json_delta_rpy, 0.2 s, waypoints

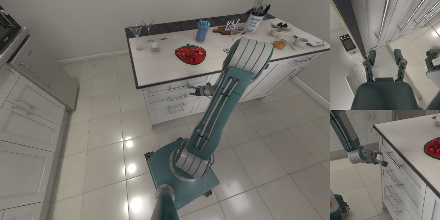R 423 -271 93, 74 39 -55, -52 -20 -83, 42. Base. Camera 3 124 708, 48 -22 -85, -42 -91 0

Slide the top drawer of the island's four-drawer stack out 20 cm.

{"arm": {"position": {"x": 18.9, "y": 5.3, "z": -17.7}, "rotation": {"roll": 5.4, "pitch": -2.6, "yaw": -6.6}}}
